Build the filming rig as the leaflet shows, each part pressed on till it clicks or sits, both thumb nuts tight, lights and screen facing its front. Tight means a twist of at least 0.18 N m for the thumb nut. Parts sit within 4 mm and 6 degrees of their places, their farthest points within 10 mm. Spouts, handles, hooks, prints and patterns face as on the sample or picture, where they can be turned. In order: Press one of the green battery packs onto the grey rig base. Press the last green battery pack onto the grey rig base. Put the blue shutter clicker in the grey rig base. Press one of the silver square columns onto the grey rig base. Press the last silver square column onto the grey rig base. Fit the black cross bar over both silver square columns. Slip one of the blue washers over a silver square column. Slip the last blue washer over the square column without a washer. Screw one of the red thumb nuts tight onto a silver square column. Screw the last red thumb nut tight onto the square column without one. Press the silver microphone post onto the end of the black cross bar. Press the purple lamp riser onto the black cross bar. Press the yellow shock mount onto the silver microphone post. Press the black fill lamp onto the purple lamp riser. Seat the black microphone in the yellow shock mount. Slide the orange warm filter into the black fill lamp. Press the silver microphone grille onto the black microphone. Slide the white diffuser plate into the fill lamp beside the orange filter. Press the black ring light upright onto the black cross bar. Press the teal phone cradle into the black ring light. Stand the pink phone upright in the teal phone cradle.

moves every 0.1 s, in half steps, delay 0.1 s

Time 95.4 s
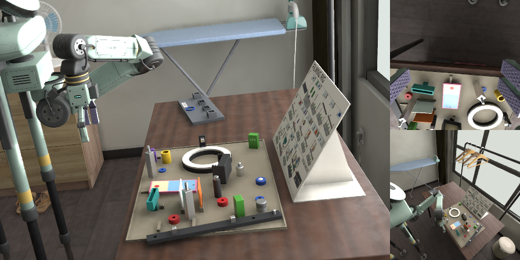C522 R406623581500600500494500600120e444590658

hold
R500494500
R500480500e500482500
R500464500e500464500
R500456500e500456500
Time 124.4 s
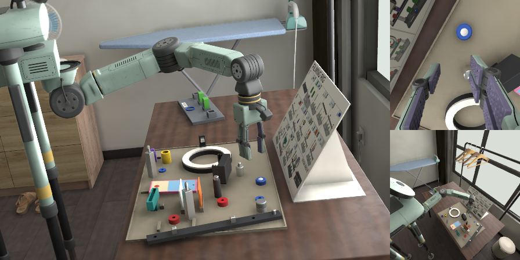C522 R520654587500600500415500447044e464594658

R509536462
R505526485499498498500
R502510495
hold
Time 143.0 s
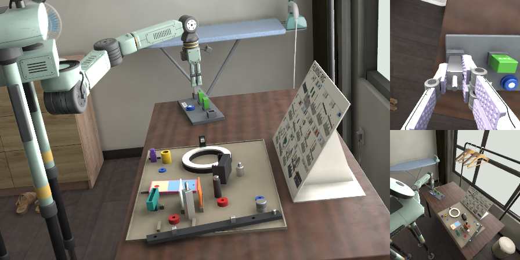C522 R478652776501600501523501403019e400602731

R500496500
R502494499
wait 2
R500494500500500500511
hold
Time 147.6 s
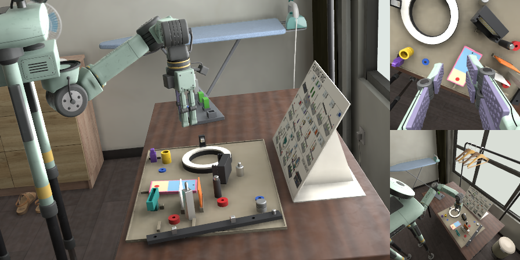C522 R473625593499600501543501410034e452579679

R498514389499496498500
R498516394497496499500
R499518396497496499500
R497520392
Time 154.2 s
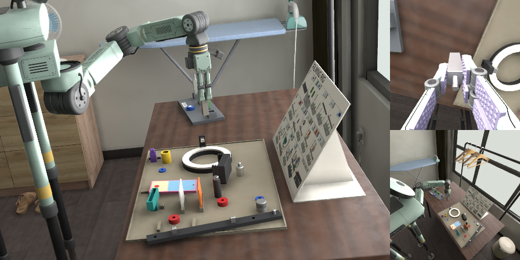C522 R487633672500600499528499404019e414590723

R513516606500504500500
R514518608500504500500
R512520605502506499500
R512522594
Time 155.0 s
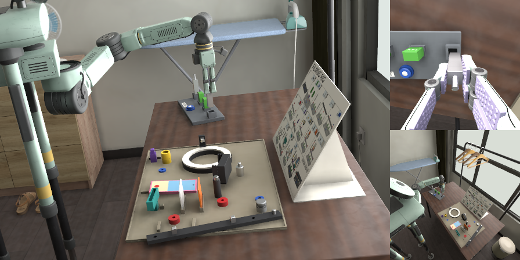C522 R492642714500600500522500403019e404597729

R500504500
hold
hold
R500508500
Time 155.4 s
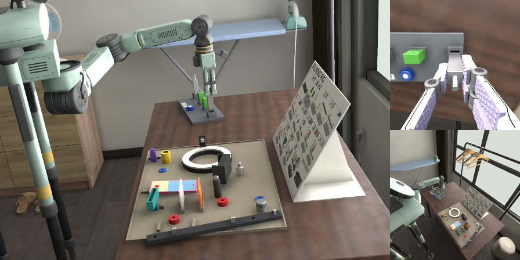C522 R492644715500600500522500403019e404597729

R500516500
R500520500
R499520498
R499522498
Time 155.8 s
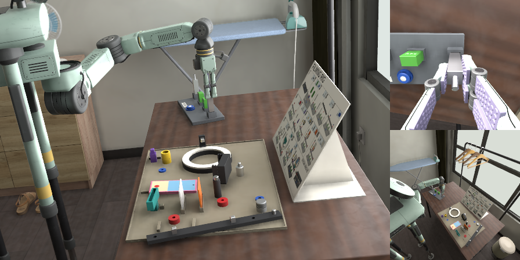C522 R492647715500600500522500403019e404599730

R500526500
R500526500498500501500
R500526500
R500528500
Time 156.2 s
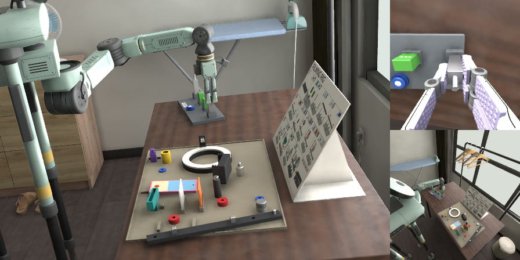C522 R492652715500600500522500403019e403602730

R500536500
R500538500
hold
hold
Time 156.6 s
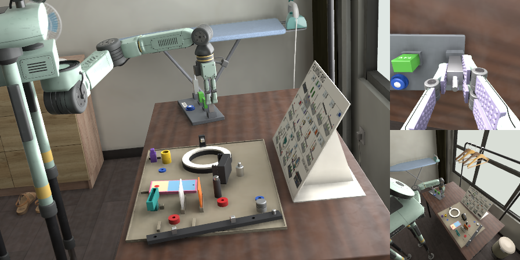C522 R492653715501600500523500403019e403602730

hold
R500516500500500500500
R502502499
R502496499
R502494499
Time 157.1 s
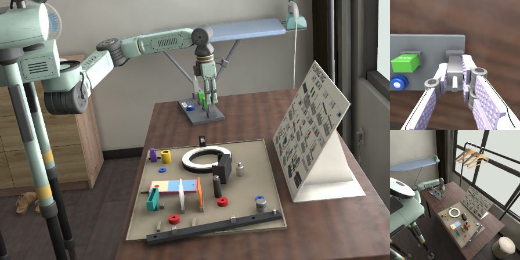C522 R492653715501600500523500403019e403602730

R502492499
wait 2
R502492499500500500511
hold
R499494498
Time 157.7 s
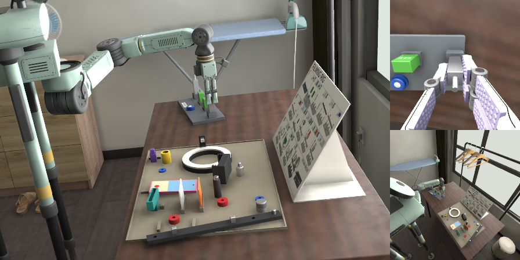C522 R492652715501600500523500403022e403602730

hold
hold
hold
R500492500
R500476500
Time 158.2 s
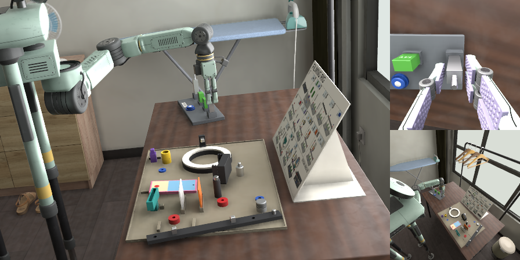C522 R492652714501600500523500403030e403601730

R500454500
R500434500
R499426487500500500514
R500432466
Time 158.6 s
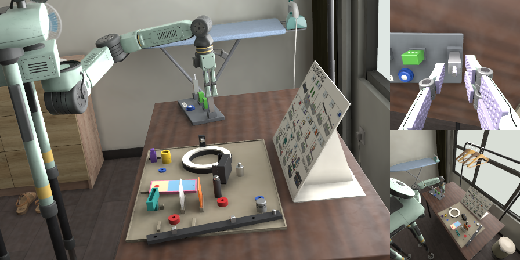C522 R492643715501600500523500403030e404597729

R497448441
R498460415
R496472399498502501500e527486486
R495480393
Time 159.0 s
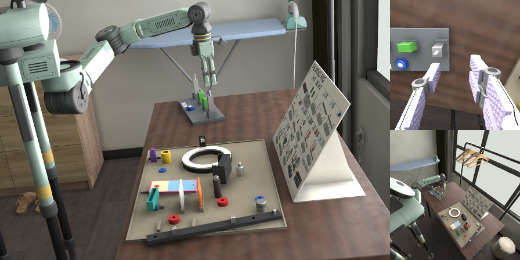C522 R492630702501600500523500403044e406589726

R496490394
R498494394498500501500
R497498392
R497502396498500501500
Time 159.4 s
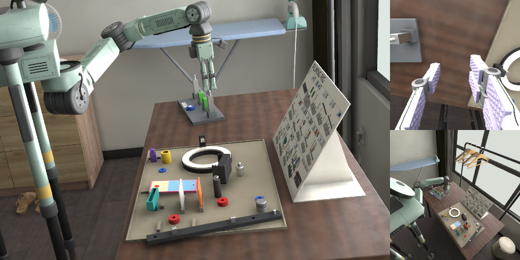C522 R491627678501600499522499402044e414586722

R495504393496502500500
R496504394
R496506394
R497508396498500501500
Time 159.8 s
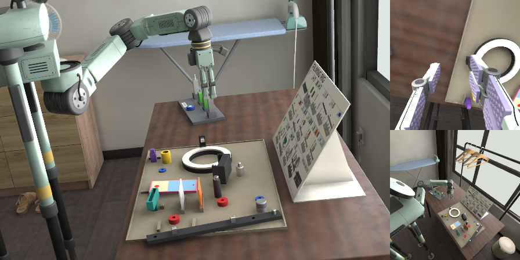C522 R490628655501600498521498402044e423583715

R496508394e556498455
R496510394e556498451
R497512392496502501500
R497512392
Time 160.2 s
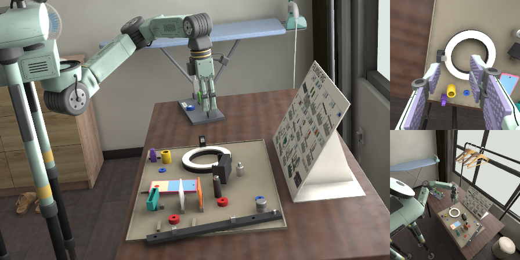C522 R489630632501600498521497402044e435581705

R497514396
R497514396497500499500e557524436
R497516396e558534433
R497518396497502499500e549518426
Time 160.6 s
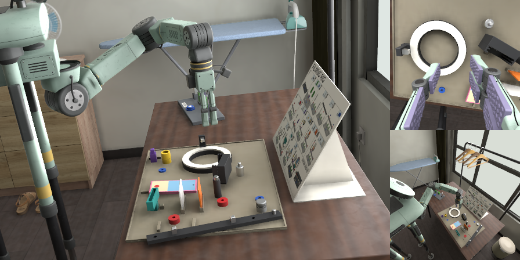C522 R489632608500600496521496402044e448582690

R497516396e538504421
R496518394e535506418
R496520394497500499500
R496522399
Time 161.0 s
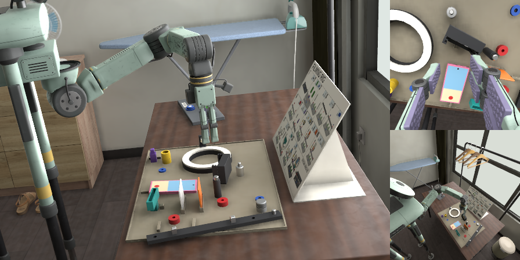C522 R488636585500600496520496402044e458585672

R495522397497502499500
R496524394496502500500
R499526396
R497528398
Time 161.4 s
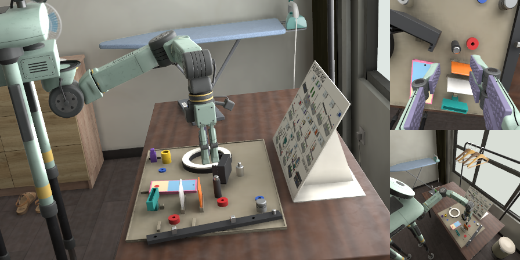C522 R487641562500600494519494402044e463587652

R497530396
R498532400497500499500
R498536406
R498542411497502499500
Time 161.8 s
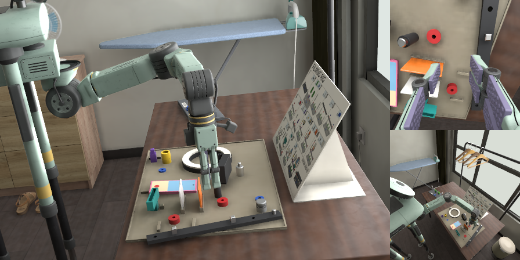C522 R486648539500600494519494402044e463592630

R497542430
R501536457497500499500
R502526482
hold
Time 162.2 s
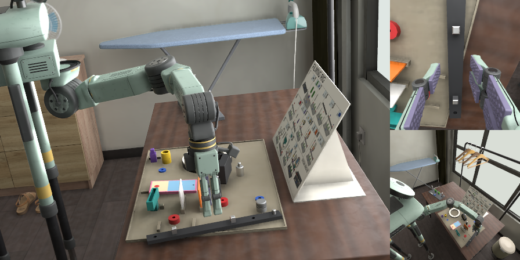C522 R486657524500600493518493402044e460598615

hold
hold
R502500499
R502502499
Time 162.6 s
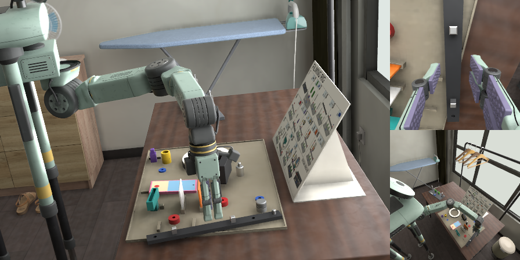C522 R486658523500600492518493402044e461598615

R502510499
R503520501
R503534501
R501542502
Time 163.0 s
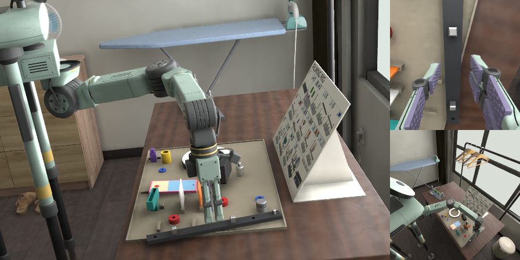C522 R486660523500600492518492402044e461599615

R500538500
R500526500498502501500
R500512500
R500502500500500500500
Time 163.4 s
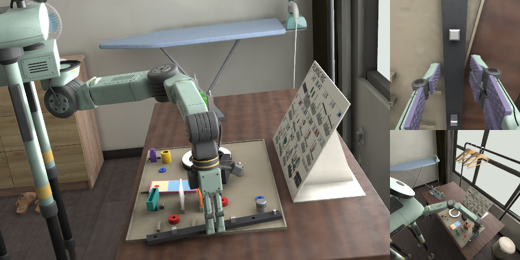C522 R486668523500600492518492402044e462603615

hold
R500500500500500500475
hold
hold
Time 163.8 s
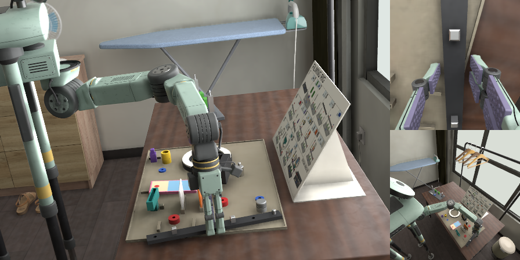C522 R486669523500600492518492402044e462604615

hold
hold
hold
hold
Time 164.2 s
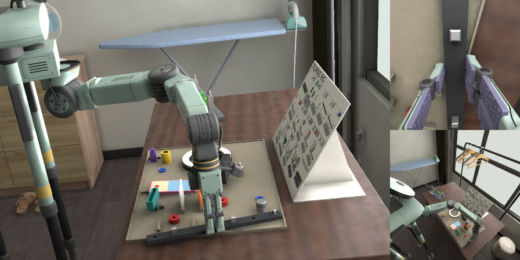C522 R486669523500600492518492402030e462604615

hold
hold
hold
hold
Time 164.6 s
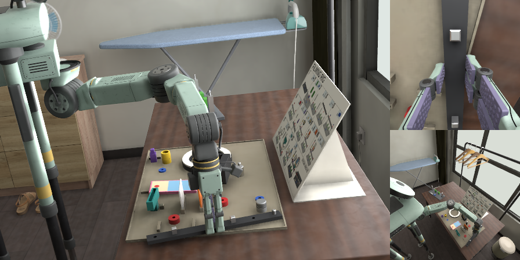C522 R486669523500600492518492402029e462604615

hold
R500482500
R501464502
R499444509500498500500
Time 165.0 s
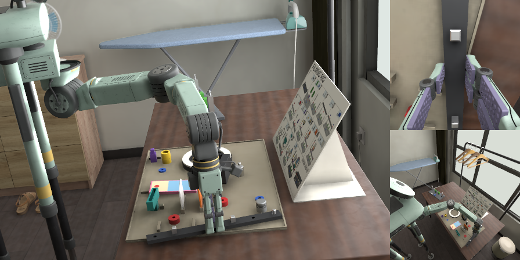C522 R486667523500600492518492402029e461603615

R499432520500496500500
R500432549502490499500
R500440577502484499500
R500452596501480502500
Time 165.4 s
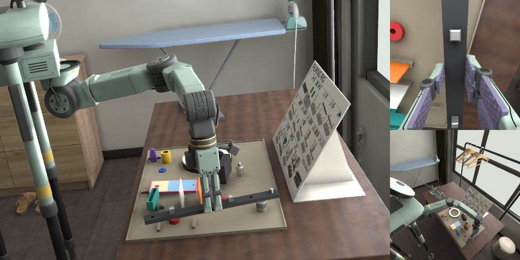C522 R486654529501600492522492403029e462595621

R499462603501480502500
R498468606503478501500
R498472608503478501500e495480600
R498478608503478503500
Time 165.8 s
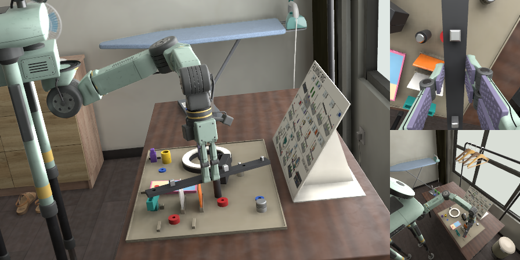C522 R486645551502600493537492407029e463587643

R499480610501478504500
R500480611501478502500
R499484610503478501500e476502595
R499486610503478501500e477520592
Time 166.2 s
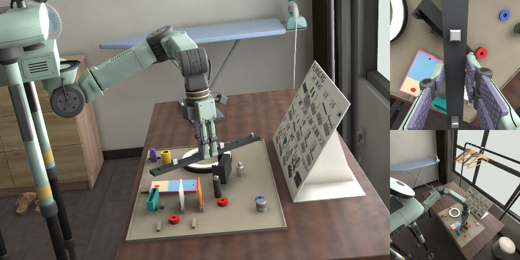C522 R486640574503600493552493415029e459584665

R502486611503478501500e468514591
R501486609503478501500
R499488610501476502500
R498490608501478502500
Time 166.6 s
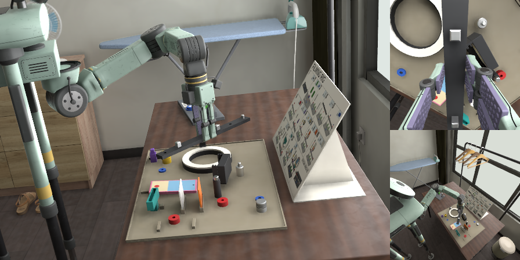C522 R486637599504600495565494425029e452586686

R499490610503478501500
R500490611503478501500
R499490610501478502500e440506568
R499492610501478502500e440508561
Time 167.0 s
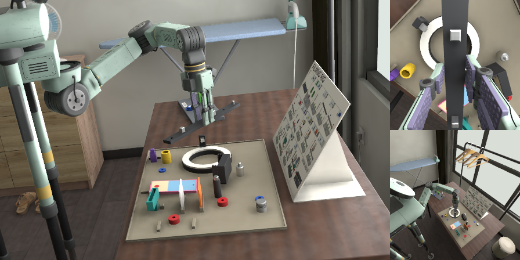C522 R485635623504600496577495437029e439585703

R498494608503478501500e437506554
R499492610503476501500
R500492611503476501500
R499494610501478502500
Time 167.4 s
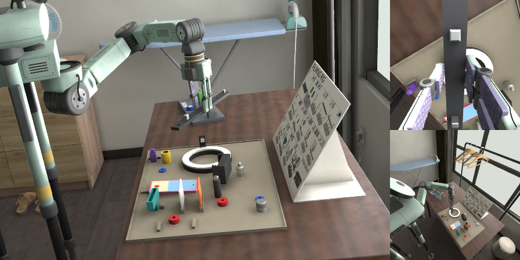C522 R485634647503600497587496451029e424587716

R500494607501478502500e437492531
R500494607503478501500
R498496608503478501500
R498496608503478501500
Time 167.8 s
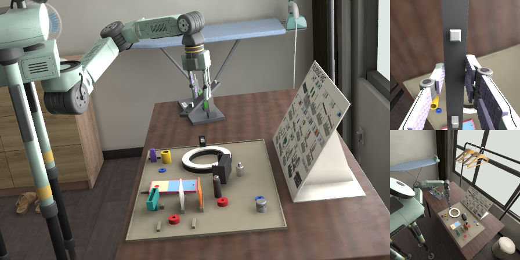C522 R485633671503600498594497467029e410586724

R499496610503478501500
R499496610500478500500
R498498608500478500500
R499500610503478501500
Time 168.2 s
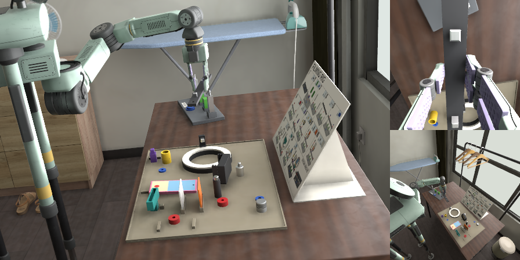C522 R484632695502600499599498483029e400587728

R501500609503478501500
R499500610503478501500
R499502610503478501500e491512505
R498504608502478499500
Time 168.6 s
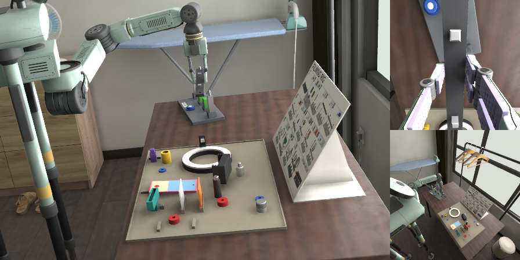C522 R484632720501600499600499500029e395588729

R500506607500478500500
R500506596501480502500
R501510581503482501500
R500516551502488499500
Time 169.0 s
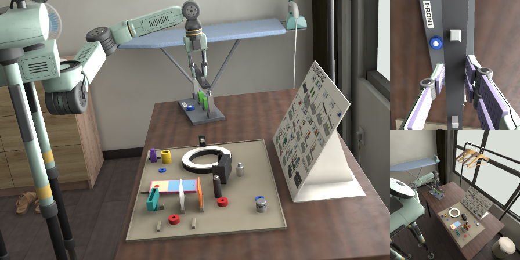C522 R484634743500600499599500517029e396591730

R502518523502496499500
R502512506
hold
hold
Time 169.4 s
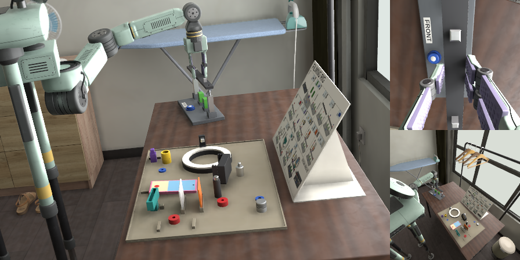C522 R484637750500600500598500522029e397592730

hold
R501506502
R501514502
R500518500
R500516500500498500500
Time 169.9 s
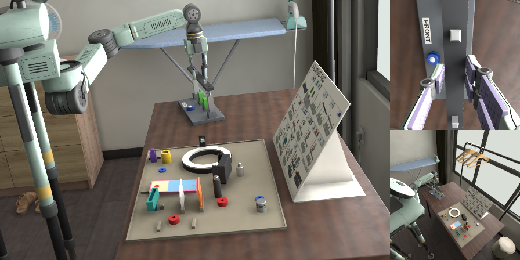C522 R484639751500600500598500522029e397593730

R500518500
R500522500
R500522500
R500520500
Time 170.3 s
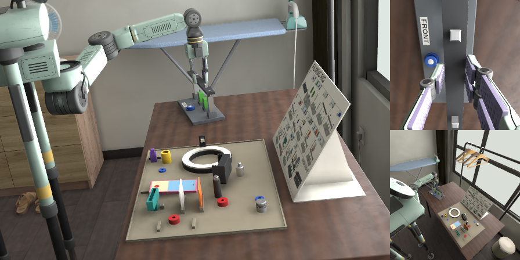C522 R484643750500600500597500523029e396595731

R500510500
hold
R500506500
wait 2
R500502500
R502500499500500500510
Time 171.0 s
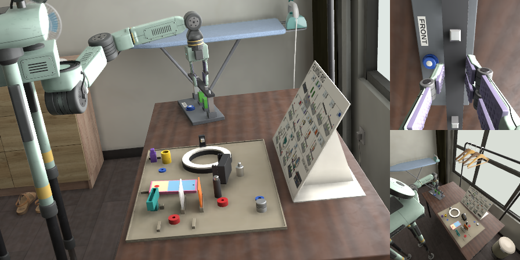C522 R484645750501600500597499523029e396596731

hold
R500498500
R500498500
R500496500
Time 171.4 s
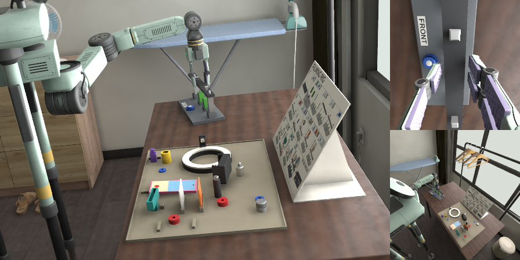C522 R484645750501600500597499523039e396596731

R500484500
R502466493
R506452470500502500500
R510450443500504500500
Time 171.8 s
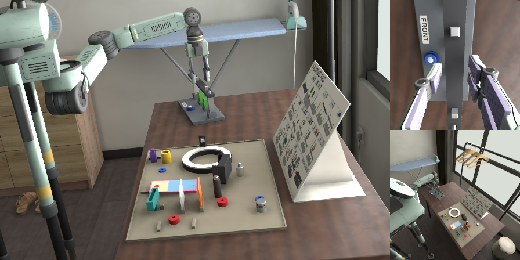C522 R484640749501600500597499523039e396594731

R515458415500506500500
R517470399500506500500
R519482394500506500500
R519490394498506501500
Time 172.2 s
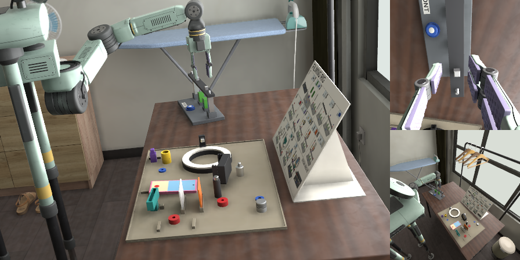C522 R488632730501600501598499518039e398588729

R519496394498506501500e529496491
R518498390498508501500e534498489
R517502393498508501500
R519504392500506500500
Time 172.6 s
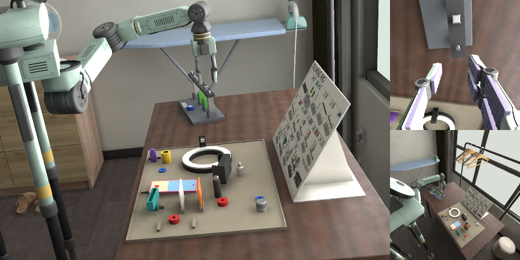C522 R492631706501600500599499513039e404586726

R519506394500506500500
R521508391498508501500
R521508391498508501500
R519508394500506500500
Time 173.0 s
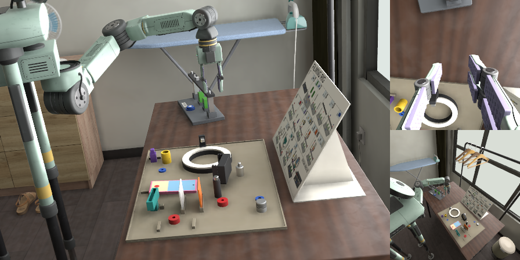C522 R496632682500600500600500508039e414584721

R517510393500506500500e556504468
R518514390497506499500e560506462
R521516393497506499500e560502456
R519514394500508500500e562498449
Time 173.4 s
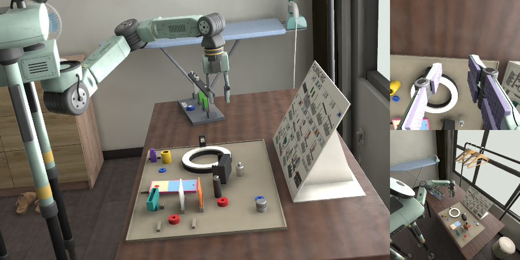C522 R500635658501600500600499503039e427584714

R518514390500508500500e562502444
R519516392498506501500
R519518394498506501500
R519518394499508498500
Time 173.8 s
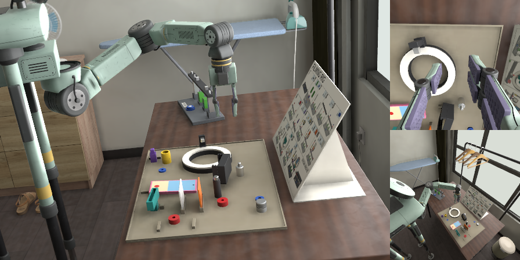C522 R505638635500600500600500498039e441584701

R519520392499508498500
R519520392499506498500
R519522392499506498500
R519524394499506498500
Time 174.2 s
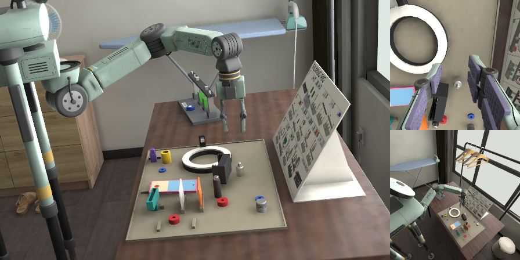C522 R509643611500600500600500492039e452586685

R519524399500506500500
R518524397498506501500
R517528393497508499500
R518530397499508498500
